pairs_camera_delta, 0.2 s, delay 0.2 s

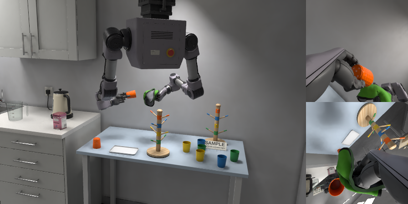R -31 -44 2049, -100 -5 4, -6 81 -59, 2, tips 14 32 125, 21 49 125, 5 49 126, -12 43 55, -28 40 51. L -188 -52 2074, 98 -17 10, 14 23 -96, 42, tips 15 -17 125, 23 -74 126, 5 -74 126, -12 -43 56, -28 -40 51. Base. Camera 1568, 3 -98 -22

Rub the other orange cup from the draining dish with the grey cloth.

R: position x=+0 y=+0 z=-1 rotation rx=-0.1 ry=+0.0 rz=-0.1 grip=-2 thumb thumb_x=+2 thumb_y=+14 thumb_z=-4 index index_x=+0 index_y=-7 index_z=-2 middle middle_x=+0 middle_y=-7 middle_z=-4 ring ring_x=+0 ring_y=+0 ring_z=+0 little little_x=+0 little_y=+0 little_z=+0 | L: position x=+0 y=+0 z=-1 rotation rx=+0.0 ry=+0.0 rz=-0.1 grip=-15 thumb thumb_x=+3 thumb_y=-33 thumb_z=-9 index index_x=-1 index_y=+17 index_z=-4 middle middle_x=+0 middle_y=+16 middle_z=-6 ring ring_x=+0 ring_y=+0 ring_z=+0 little little_x=+0 little_y=+0 little_z=+0 | base forward=+15 left=+19 turn_left=+13.4
